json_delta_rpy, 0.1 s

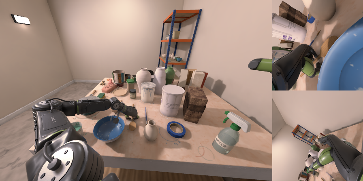R 342 29 490, 40 92 3, 92 -40 -6, 96, tips 15 -12 123, 21 106 124, 4 106 125, -13 107 122, -28 104 102. L 396 476 -1, 23 27 -94, -76 65 0, 9, tips 17 -29 106, 18 -64 108, 6 -43 74, -10 -40 66, -22 -39 60. Camera 80 70 521, 58 66 -47, 75 -66 0

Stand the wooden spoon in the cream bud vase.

{"left": {"grip": 0.06, "thumb": {"thumb_x": 0.0, "thumb_y": -1.5, "thumb_z": 0.0}, "index": {"index_x": 0.3, "index_y": 2.1, "index_z": -0.1}}}
